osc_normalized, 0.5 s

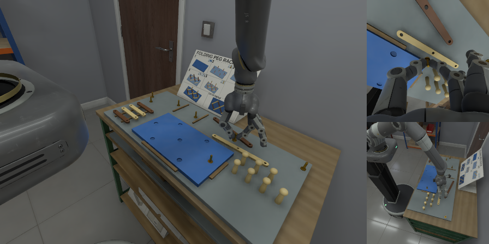R 622 -175 96, 4 -8 -100, 39 -92 9, 3, tips 0 -14 176, 30 99 175, 0 12 178, -30 95 176. Base. Camera 67 -306 493, 69 46 -56, 59 -80 6

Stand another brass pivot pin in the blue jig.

[-0.204, 0.501, -0.018, 0.005, 0.007, 0.211, 1.00, 0.000, 0.000, 0.000, 0.000, 0.000, 0.000, 0.000, 0.000, 0.000, 0.000, 0.000, 0.000, 0.000, 0.000, 0.000]
